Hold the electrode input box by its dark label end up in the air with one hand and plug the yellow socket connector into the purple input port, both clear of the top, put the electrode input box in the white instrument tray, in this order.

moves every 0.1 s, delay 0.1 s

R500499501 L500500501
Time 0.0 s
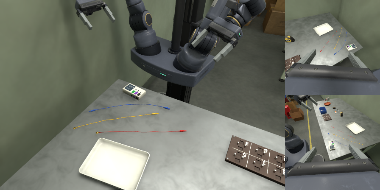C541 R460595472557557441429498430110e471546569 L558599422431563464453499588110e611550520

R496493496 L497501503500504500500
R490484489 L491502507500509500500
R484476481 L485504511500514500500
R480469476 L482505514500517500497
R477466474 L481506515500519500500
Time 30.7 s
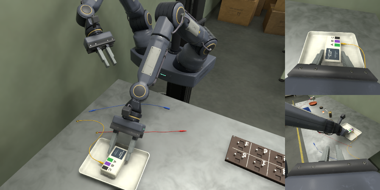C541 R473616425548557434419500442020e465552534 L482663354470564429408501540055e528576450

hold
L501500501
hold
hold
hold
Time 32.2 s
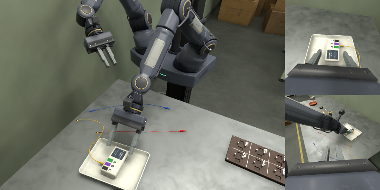C541 R473616425548557434419500441020e465552534 L484651358469564429408500540072e536566453

L511463527
L511467527
L510473523
L507483514
hold
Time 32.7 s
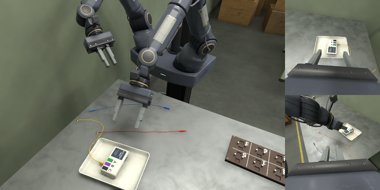C541 R473616425548557434419500441020e465552534 L489636370469564429408500540072e547554463

hold
L500500501
hold
hold
hold
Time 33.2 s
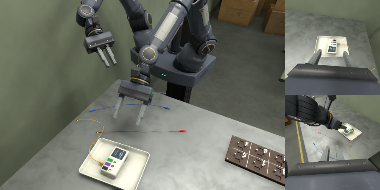C541 R473616425548557434419500442020e465552534 L489636370469564429408500540072e547554463

hold
hold
hold
hold
hold
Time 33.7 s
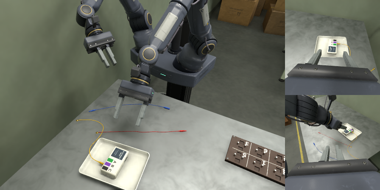C541 R473616425548557434419500442020e465552534 L489636370469564429408500540072e547554463

hold
hold
hold
hold
hold
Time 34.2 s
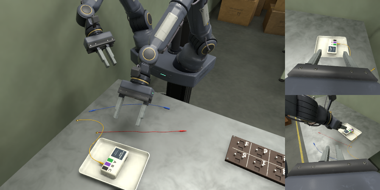C541 R473616425548557434419500442020e465552534 L489636370469564429408500540072e547554463

done
